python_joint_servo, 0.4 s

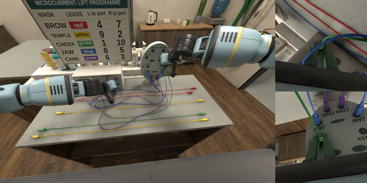R joints 129 40 -111 97 -114 58 -114, 650 -219 175, 64 1 -77, -1 100 0, 12. L joints 108 35 -107 99 40 -38 104, 618 89 48, 65 -37 -67, 0 87 -49, 15. Torso joints 455. Base. Camera 164 -8 485, 68 -7 -73, -10 -100 0
right.servo_j([2.252, 0.700, -1.940, 1.688, -1.984, 1.018, -1.985])
right.gripper.move(0.012)
left.servo_j([1.882, 0.610, -1.869, 1.734, 0.702, -0.671, 1.813])
left.gripper.move(0.015)
torso.move(0.455)
base.move(0.000, 0.000, 0.000)

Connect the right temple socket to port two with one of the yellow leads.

right.servo_j([2.265, 0.711, -1.937, 1.714, -1.983, 1.032, -1.976])
right.gripper.move(0.021)
left.servo_j([1.886, 0.628, -1.863, 1.767, 0.696, -0.688, 1.820])
left.gripper.move(0.026)
